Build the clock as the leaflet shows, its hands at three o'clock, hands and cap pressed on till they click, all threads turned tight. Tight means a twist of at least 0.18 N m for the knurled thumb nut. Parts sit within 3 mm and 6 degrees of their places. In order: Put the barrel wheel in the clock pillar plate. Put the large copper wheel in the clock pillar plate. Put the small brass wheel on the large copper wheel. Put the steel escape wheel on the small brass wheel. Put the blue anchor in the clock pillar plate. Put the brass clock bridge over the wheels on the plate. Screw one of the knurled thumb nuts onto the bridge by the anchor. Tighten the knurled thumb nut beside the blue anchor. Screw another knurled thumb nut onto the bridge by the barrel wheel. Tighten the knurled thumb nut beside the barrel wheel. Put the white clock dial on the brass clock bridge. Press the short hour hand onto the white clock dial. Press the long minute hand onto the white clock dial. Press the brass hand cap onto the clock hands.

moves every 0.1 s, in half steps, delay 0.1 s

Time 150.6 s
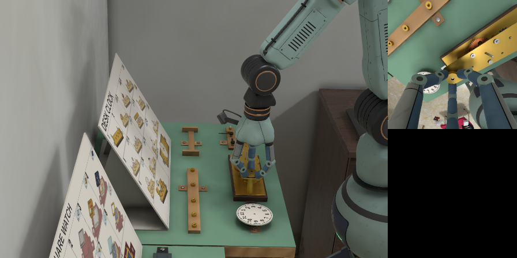C528 R543702585500600500590500545019t500483647i516509646m485509646e602577599

hold
hold
R501496501
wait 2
R500496500500496500500t500513494i484491491m516489491
R500496500500486500500t500505498i494497497m505496497
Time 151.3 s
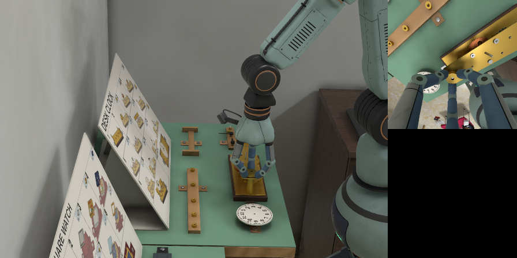C528 R543702585500600500589500545019t500483647i516509646m485509646e602577599

R501496501500448500500t500499500i501500500m499501500
R500496500500406500500t500497500i503501500m498502500
R500498500500388500500t500496500i505502500m497503500
R500500500500384500500t500493499i507503499m495504499
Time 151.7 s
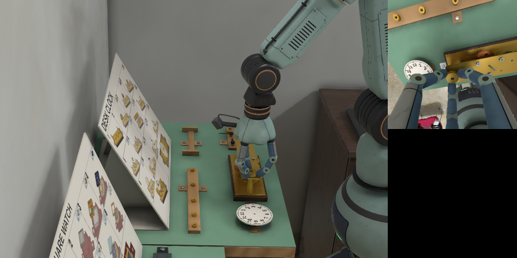C528 R543702585500600500557500582025t500480647i518511647m482510647e602577599

R500500500500384500500i504502500
R500500500500384500500t500497500m497502500
R500500500500386500500
R500500500500384500500
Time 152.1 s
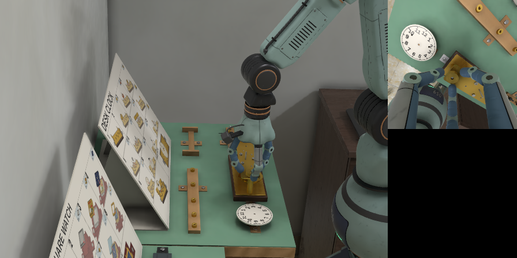C528 R543702586500600500474500597036t500474647i523513646m478513646e603577600

R500500500500384500500
R500500500500384500500
R500500500500384500500
R500500500500384500500
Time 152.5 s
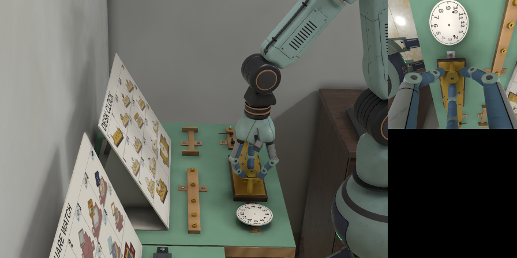C528 R543702585500600500409500542036t500474647i523513646m477513647e603577600

R500500500500386500500
R500500500501384499500
R500500500501384499500
R500500500500384500500
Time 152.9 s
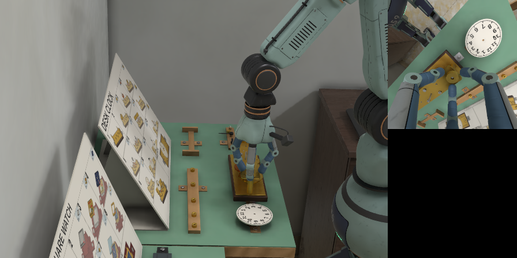C528 R543702586500600500410500457036t500474647i523513646m477513647e603577600

R500500500500386500500
R500500500500384500500
R500500500500386500500
R500500500500384500500
